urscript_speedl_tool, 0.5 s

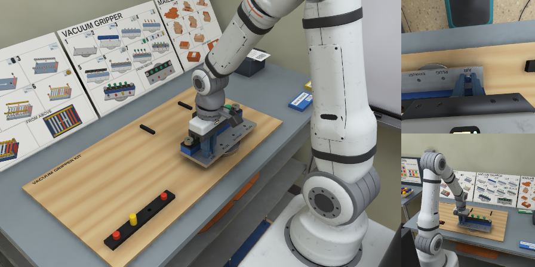R 25 623 748, 0 100 0, -63 0 -77, 14. Base. Camera 680, 0 60 80, 100 -1 0

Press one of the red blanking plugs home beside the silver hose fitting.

speedl(in_tool([0.001, 0.001, -0.001, 0.00, 0.00, 0.00]), a=5)
rq_move(194)
set_base([0.000, 0.000, 0.000])
